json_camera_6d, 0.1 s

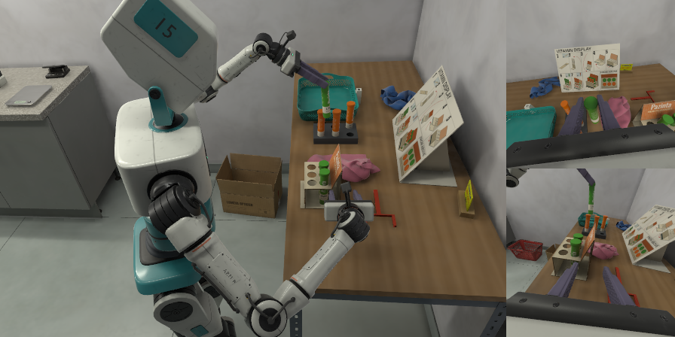R 279 81 1211, 12 -24 96, 99 -2 -13, 60. L 255 -312 1410, 86 45 23, -11 61 -78, 32. Base. Camera 966, -8 -78 -63
{"right": {"position": [0.279, 0.081, 1.211], "rotation": [-0.049, -0.969, -0.240, 0.991, -0.017, -0.133], "gripper": 0.060}, "left": {"position": [0.255, -0.312, 1.410], "rotation": [0.497, -0.650, -0.575, -0.110, 0.610, -0.785], "gripper": 0.032}, "base": [0.000, 0.000, 0.000]}

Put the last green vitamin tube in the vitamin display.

{"right": {"position": [0.279, 0.082, 1.211], "rotation": [-0.049, -0.970, -0.240, 0.991, -0.017, -0.134], "gripper": 0.060}, "left": {"position": [0.243, -0.257, 1.372], "rotation": [0.439, -0.587, -0.681, -0.352, 0.585, -0.731], "gripper": 0.000}, "base": [0.000, 0.000, 0.000]}
